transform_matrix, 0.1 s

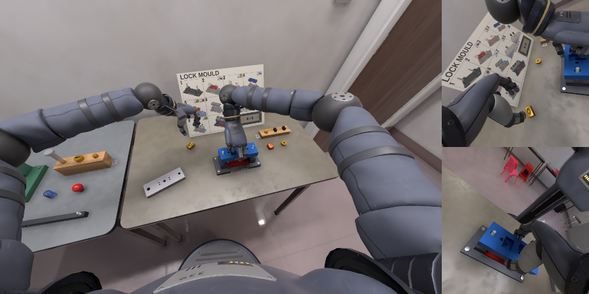R 492 -103 86, 1 -1 -100, -99 -16 0, 50, tips 15 14 124, 24 79 125, 7 79 125, -10 43 55, -22 42 51. L 581 89 143, 0 0 -100, -76 65 -1, 48, tips 15 -15 124, 24 -78 126, 6 -79 125, -10 -40 66, -22 -39 59. Camera 127 -6 566, 63 -5 -77, -7 -100 0
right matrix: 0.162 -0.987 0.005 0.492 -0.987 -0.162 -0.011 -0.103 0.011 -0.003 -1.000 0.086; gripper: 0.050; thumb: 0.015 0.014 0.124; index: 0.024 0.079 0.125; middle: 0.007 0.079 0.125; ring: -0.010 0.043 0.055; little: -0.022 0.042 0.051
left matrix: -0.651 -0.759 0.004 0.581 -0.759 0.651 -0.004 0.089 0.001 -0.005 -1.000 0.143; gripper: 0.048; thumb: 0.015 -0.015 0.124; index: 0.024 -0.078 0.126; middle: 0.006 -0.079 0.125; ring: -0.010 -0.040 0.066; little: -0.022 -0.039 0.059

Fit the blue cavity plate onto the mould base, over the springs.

right matrix: 0.161 -0.987 0.006 0.491 -0.987 -0.161 -0.011 -0.103 0.012 -0.004 -1.000 0.081; gripper: 0.035; thumb: 0.018 0.053 0.113; index: 0.022 0.058 0.121; middle: 0.006 0.060 0.119; ring: -0.010 0.043 0.056; little: -0.021 0.041 0.052
left matrix: -0.651 -0.759 0.004 0.581 -0.759 0.651 -0.004 0.089 0.001 -0.006 -1.000 0.143; little: -0.021 -0.039 0.059
